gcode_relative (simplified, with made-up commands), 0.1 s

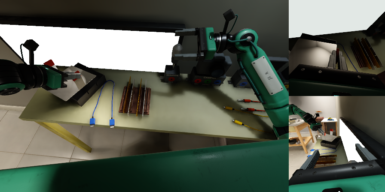R 546 -174 244, 24 96 -15, 96 -22 15, 110. L 514 226 156, 59 -49 -64, -58 -81 8, 7. Camera 125 -7 545, 56 -6 -83, -10 -99 0

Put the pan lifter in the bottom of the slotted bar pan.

T2 G91 G1 X5.8 Y-3.4 Z-1.3 A0.0 B0.0 C0.0 S0.0
